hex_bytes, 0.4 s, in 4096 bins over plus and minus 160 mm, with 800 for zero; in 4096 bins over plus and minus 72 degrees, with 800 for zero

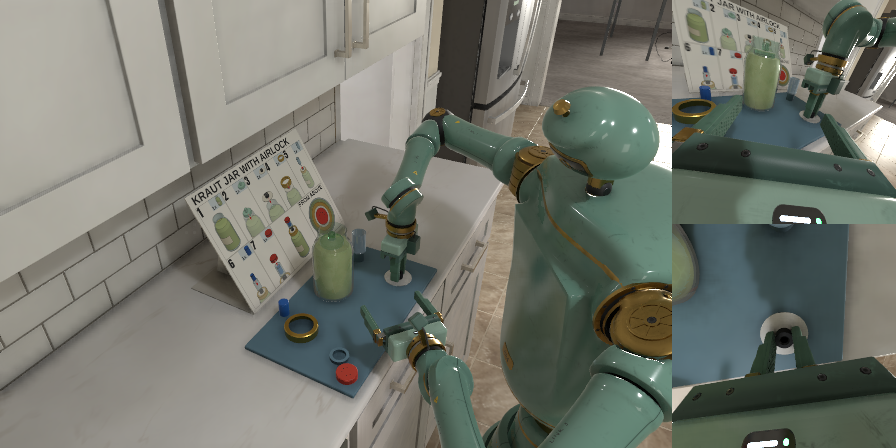R 134 789 982, 0 100 0, 49 0 87, 23. L 101 718 790, -35 0 94, 94 0 35, 110. Base. Camera 1730, -1 55 84, 100 2 0

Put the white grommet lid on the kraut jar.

8147F36D3800800800E70800800800800800800000800800800
